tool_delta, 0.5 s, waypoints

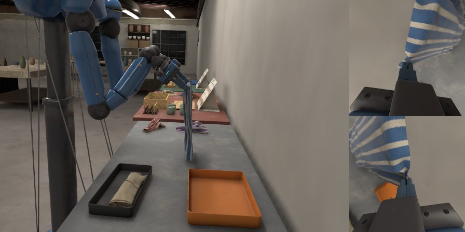R 59 175 1356, 79 62 -4, 62 -79 -3, 3. L 68 164 1536, 79 61 -4, -61 79 4, 2. Base. Camera 1342, 1 22 98, 100 -4 0

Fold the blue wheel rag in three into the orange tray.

R500500500500500500503 L500500500500500500498 B500500500
